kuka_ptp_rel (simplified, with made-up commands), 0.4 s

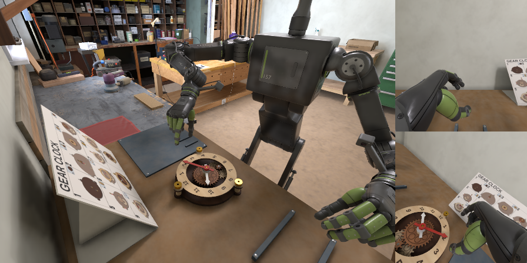R joints 85 51 -94 117 38 -52 73, 529 -121 1004, 21 19 -96, 94 21 25, 52, tips 14 1 124, 17 93 126, 6 44 74, -10 40 66, -21 38 59. L joints 8 36 7 105 63 -34 13, 566 307 1029, 59 -56 -58, -78 -24 -58, 50, tips 15 -15 124, 23 -79 126, 6 -79 125, -10 -41 66, -21 -39 59. Torso joints 459. Base. Camera 886 252 1362, -63 -55 -54, -67 75 2

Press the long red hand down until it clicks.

R: PTP_REL {A1 -7.89, A2 13.87, A3 3.61, A4 2.52, A5 -17.39, A6 10.53, A7 15.42}
R: GRIP(49.7)
R: SET_index({index_x -0.9, index_y -1.3, index_z 0.0})
R: SET_little({little_x -0.4, little_y 0.5, little_z 0.9})
L: PTP_REL {A1 0.10, A2 -0.02, A3 -0.05, A4 -0.04, A5 -0.08, A6 -0.05, A7 0.06}
